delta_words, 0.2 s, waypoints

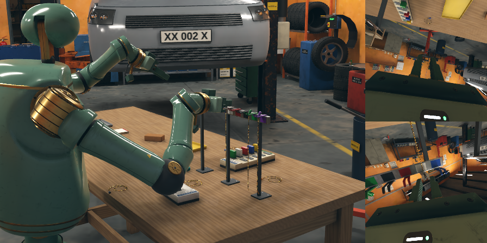R 135 295 1516, 64 14 75, -76 -1 65, 20. L -77 239 1791, 71 57 41, -51 1 86, 20. Base. Camera 595, -1 23 97, 100 2 0

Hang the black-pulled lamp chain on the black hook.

R left 1 up 4 near 3 L left 1 down 4 near 6 cw 1 tipleft 1 B500500500
